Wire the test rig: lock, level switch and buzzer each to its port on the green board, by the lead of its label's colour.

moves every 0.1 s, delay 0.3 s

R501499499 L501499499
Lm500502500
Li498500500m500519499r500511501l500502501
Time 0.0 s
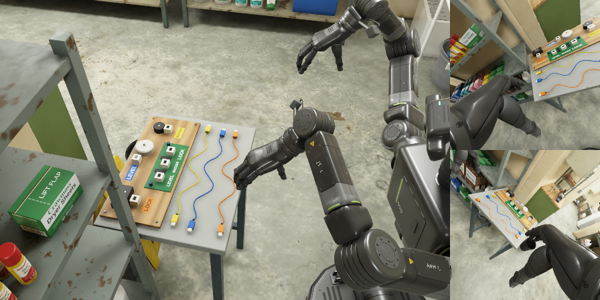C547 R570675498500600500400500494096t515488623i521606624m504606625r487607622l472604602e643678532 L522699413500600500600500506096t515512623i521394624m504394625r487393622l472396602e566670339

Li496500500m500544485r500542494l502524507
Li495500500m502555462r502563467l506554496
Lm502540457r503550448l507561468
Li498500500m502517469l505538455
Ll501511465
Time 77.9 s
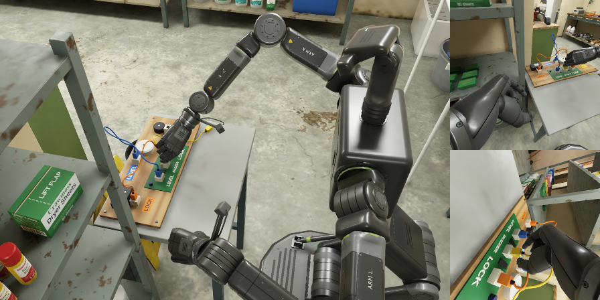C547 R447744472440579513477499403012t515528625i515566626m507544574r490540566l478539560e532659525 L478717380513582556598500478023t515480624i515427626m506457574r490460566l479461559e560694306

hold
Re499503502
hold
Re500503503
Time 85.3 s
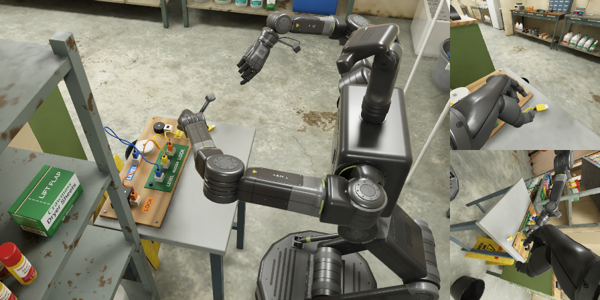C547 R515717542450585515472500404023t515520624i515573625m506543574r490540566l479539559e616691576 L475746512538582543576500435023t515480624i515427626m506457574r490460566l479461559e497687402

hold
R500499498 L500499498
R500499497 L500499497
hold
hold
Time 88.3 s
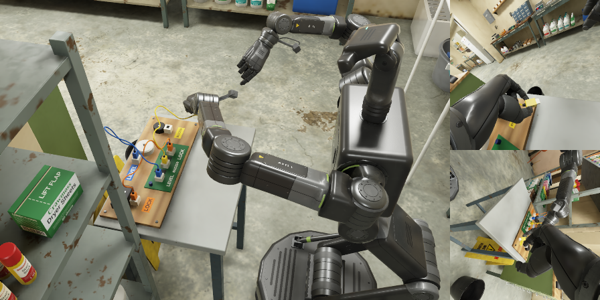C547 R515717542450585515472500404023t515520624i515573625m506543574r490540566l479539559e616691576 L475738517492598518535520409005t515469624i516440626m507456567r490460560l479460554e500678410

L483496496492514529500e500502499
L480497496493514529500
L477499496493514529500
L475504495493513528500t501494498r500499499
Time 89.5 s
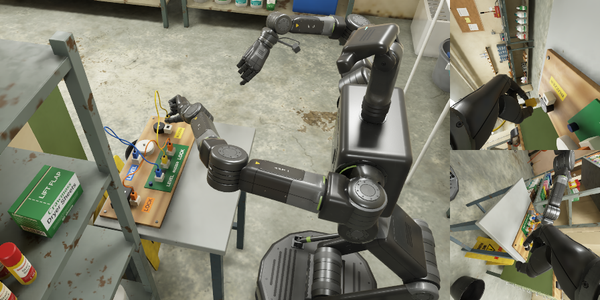C547 R515717542450585515472500404023t515520624i515573625m506543574r490540566l479539559e616691576 L446740515421558520476500403006t516469624i516441625m507455566r490458558l478459553e500689411

hold
hold
hold
L501499499500500501500
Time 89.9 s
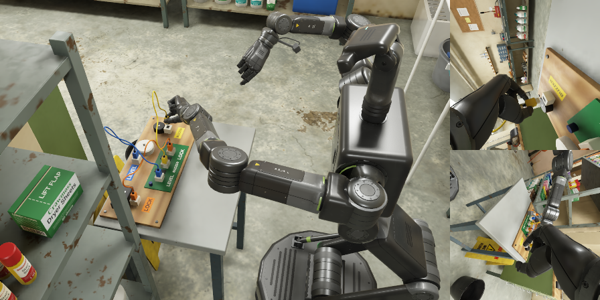C547 R515717542450585515472500404023t515520624i515573625m506543574r490540566l479539559e616691576 L446741515421558520476500403006t516469624i516441625m507455566r490458558l478459553e500689411

L501503499499500502500
L501507499499500503500e500513501
L501507500e500517501
L500504499
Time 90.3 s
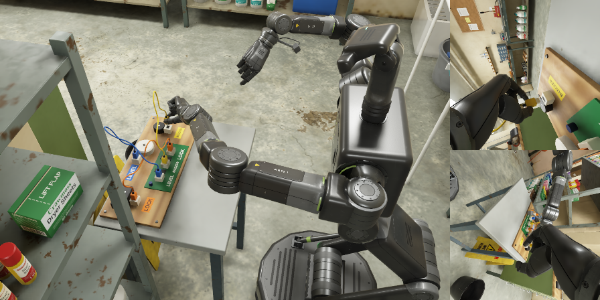C547 R515717542450585515472500404023t515520624i515573625m506543574r490540566l479539559e616691576 L446741515420557519476499403006t516469624i516441625m507455566r490458558l478459553e500690411

L500502498501500500500
L501502498501499500500
L501502499502499500500
L501502499502499500500
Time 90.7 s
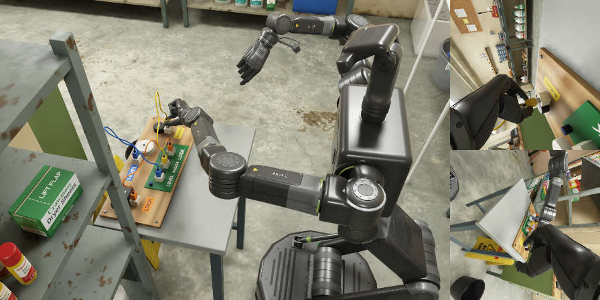C547 R515717542450585515472500404023t515520624i515573625m506543574r490540566l479539559e616691576 L446744515419555519476499403006t516469624i516441625m507455566r490458558l478459553e500695410

Lt501494498
Lt501492498i501506499m500500499
Lt502491498i501508498m500500498r499499499l500499499
Lt502490497i501509497r499499498
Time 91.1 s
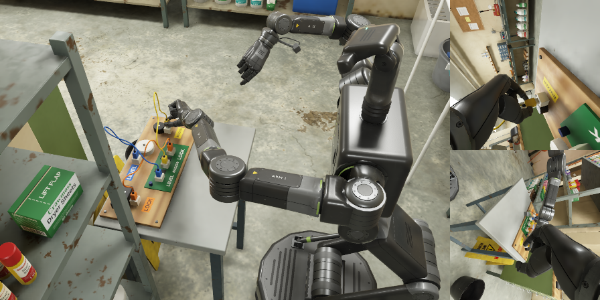C547 R515717542450585515472500404023t515520624i515573625m506543574r490540566l479539559e616691576 L446745515419555519477501403006t516469624i516441625m507455566r490458558l478459553e500698410

Lt502490497i502511496m500500498l500499499
L500500498t502488497i502512496l500500499
Lr500500499
L500501498502498499500t503482494i503518493
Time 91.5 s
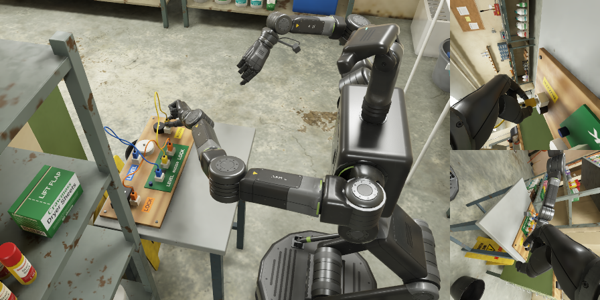C547 R515717542450585515472500404023t515520624i515573625m506543574r490540566l479539559e616691576 L446745515419555519477501403005t515468624i516441625m507455564r490457557l478458552e500698410

L500502499506495498500t504473489i505527488
L500503498t504473488i505527487
L500504497498503501500t505472488i506528487
L500504498m500500499
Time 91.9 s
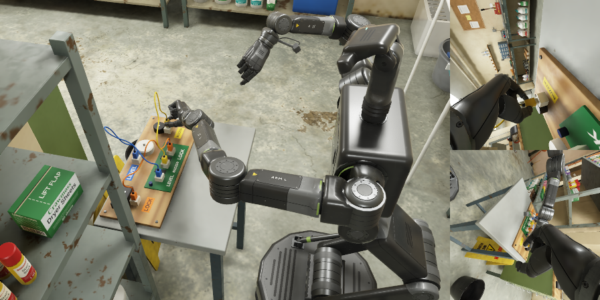C547 R515717542450585515472500404023t515520624i515573625m506543574r490540566l479539559e616691576 L446745515419555519480505402004t515467624i516441625m507455563r490457556l478458551e500700409

L500504498504497499500
L500505498507494497500
L499506497500501499500
L498506497495505501500
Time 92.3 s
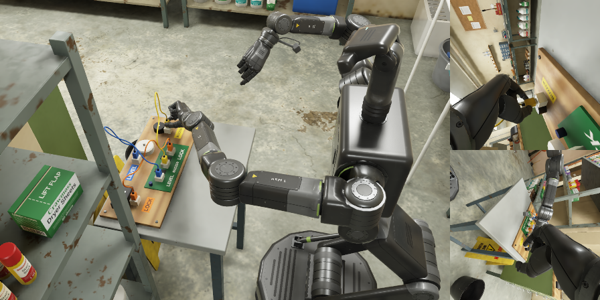C547 R515717542449585515472500404023t515520624i515573625m506543574r490540566l479539559e616691576 L446746515419555520480506402003t514466624i516441625m507455563r490457556l478458551e500702408

L498506498499501500500
L499507498503497499500
L499507497502497499500
L498506497500498499500
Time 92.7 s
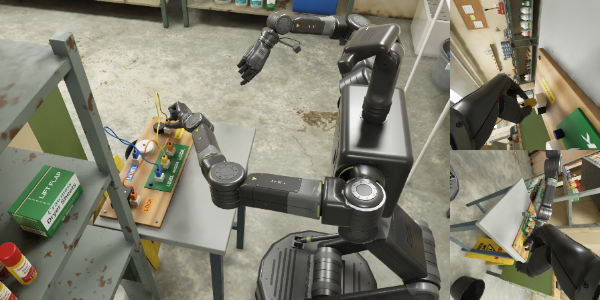C547 R515717542449585515472500404023t515520624i515573625m506543574r490540566l479539559e616691576 L446746515419555521479508402003t513466623i516441626m507455563r490457556l478458551e500702408

Lt508474489
hold
Lt508473488i506531485
L499508497502498499500t508472487i506531484
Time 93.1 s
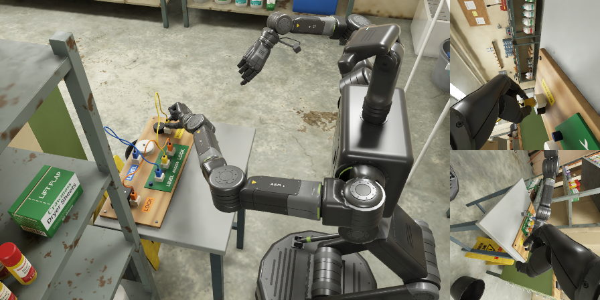C547 R515717542449585515472500404023t515520624i515573625m506543574r490540566l479539559e616691576 L446746515419555521481509402003t513466623i516440626m507455563r490457556l478458551e500705408

L498510496505495498500
L498512496502498498500i506532484
L498512496497503500500t509472488i506531485
L498512496497502500500
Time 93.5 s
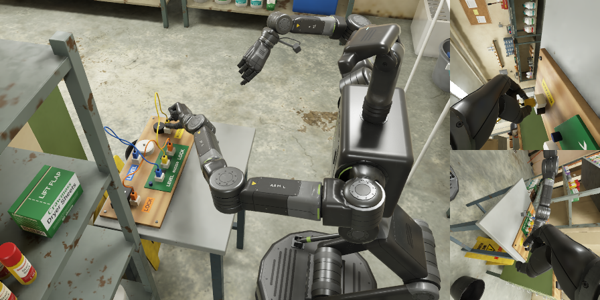C547 R515717541449585515472500404023t515520624i515573625m506543574r490540566l479539559e616691576 L446747515419554520484513402003t513465623i516440626m507455563r490457556l478458551e501708407

L497514496502497498500
Lt506472488i507532484
L497514496
hold
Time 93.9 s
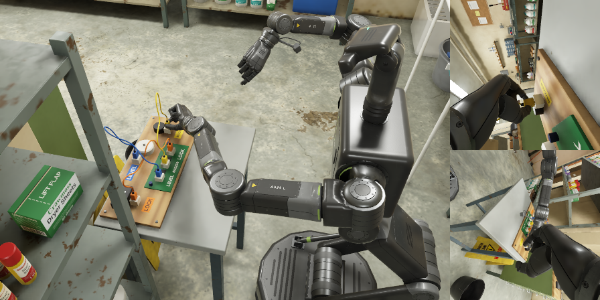C547 R516716541449585515472500404023t515520624i515573625m506543574r490540566l479539559e616691576 L446748515419554522483514402002t511465623i515440626m507455563r490457556l478458551e501709407

hold
L497512496500497498500
L497513496
L497513496497501499500
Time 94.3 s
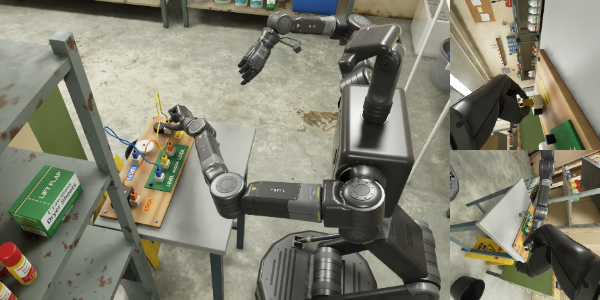C547 R516717541449585515472500404023t515520624i515573625m506543574r490540566l479539559e616691576 L446748515419554522484515402002t510465623i515440626m507455563r490457556l478458551e501711406

L496513496493505500500
L496513496495503500500
L496513496500498499500
L496514496501497498500
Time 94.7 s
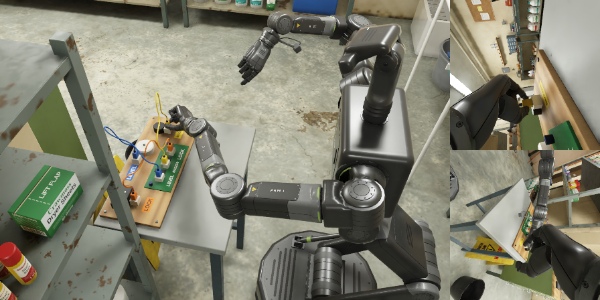C547 R516716541449585515472500404023t515520624i515573625m506543574r490540566l479539559e616691576 L446748515419554522481512403002t509464622i515440626m507455563r490457556l478458551e501709407

hold
L496513496
hold
L496512497t508479492i505525489
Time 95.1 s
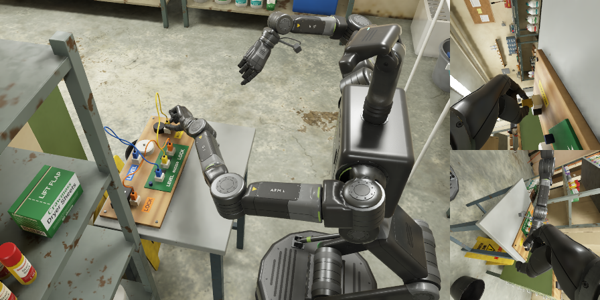C547 R516716541449585515472500404023t515520624i515573625m506543574r490540566l479539559e616691576 L447749515419554522483514402002t508464622i515440626m507455563r490457556l478458551e501711406

L497508498494502499500t503493498i502509497
L498504499490504500500t500501500i500499500
L499500501490505501500t501502500
L500496501493504501500t501502500i500499500
L501495500496503501500t501501500i500498500
L502495499t501504500i499494499m500500502r500501501l500501501
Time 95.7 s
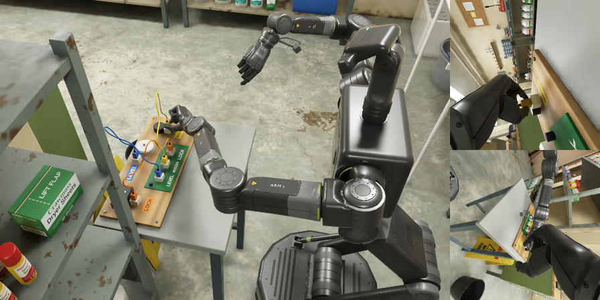C547 R515717542450585515472500404023t515520624i515573625m506543574r490540566l479539559e616691576 L446749515419555520479504402005t507467622i515438626m507455563r490457556l478458551e500704409

L508493497t504510501i500492499r500501504l500500503
L515489495t506511502m500501507l500501504
L526482491t505505501i500497500m499500506r500501507
L537474487m499500506l501502504
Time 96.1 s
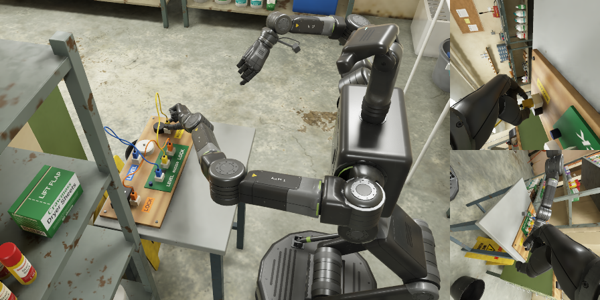C547 R515717542450585515472500404023t515520624i515573625m506543574r490540566l479539559e616691576 L447748515419555520476500403013t510472623i515433625m507455564r490458558l478459552e500700409

L544468481m500500505r500501505e494484475
L547465476t501503500i500497500m500501504r500500502l501501503
L547464473499499500500t501509500i500491500m500500502
L547463471t500513500i500487500m500500501l501500502
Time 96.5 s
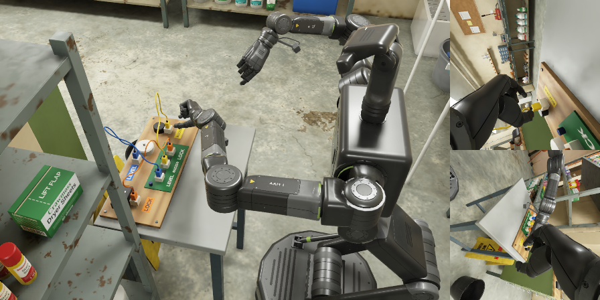C547 R515717542450585515472500404023t515520624i515573625m506543574r490540566l479539559e616691576 L464736509419555521476501403020t514477624i515429625m506456572r490460565l478461558e497696400

L544462473499500500500e499473482
L541465476e501472488
L532472482
L522480487
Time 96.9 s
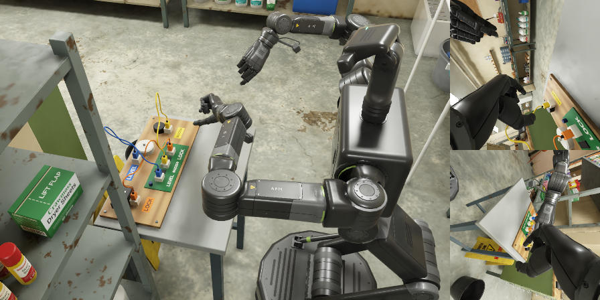C547 R515717542450585515472500404023t515520624i515573625m506543574r490540566l479539559e616691576 L482721498419555520476500403038t515490624i515416625m506456574r490460566l479461560e496687390

L511490493
R500499499
hold
hold
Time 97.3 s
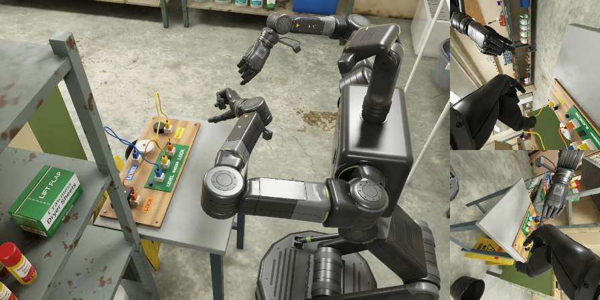C547 R515717542450585515472500404023t515520624i515573625m506543574r490540566l479539559e616691576 L490714494419555520476499403040t515491624i515416625m506456574r490460566l479461560e497681387

hold
hold
hold
hold
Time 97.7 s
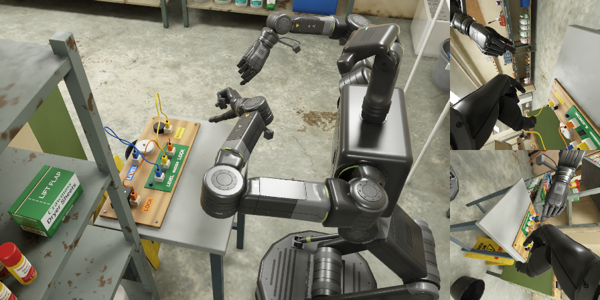C547 R515717542450585515472500404023t515520624i515573625m506543574r490540566l479539559e616691576 L490714494419555520476499403040t515491624i515416625m506456574r490460566l479461560e497680387

hold
hold
hold
hold
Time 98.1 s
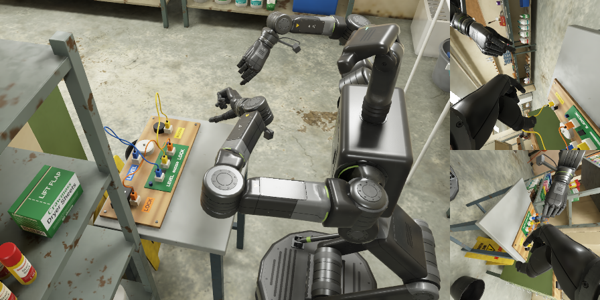C547 R515717542450585515472500404023t515520624i515573625m506543574r490540566l479539559e616691576 L490714494419555520476499403040t515491624i515416625m506456574r490460566l479461560e497680387

hold
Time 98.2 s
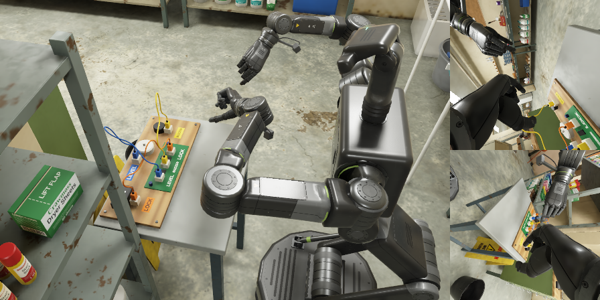C547 R515717542450585515472500404023t515520624i515573625m506543574r490540566l479539559e616691576 L490714494419555520476499403040t515491624i515416625m506456574r490460566l479461560e497680387

hold
hold
hold
hold
hold
L500499498
done
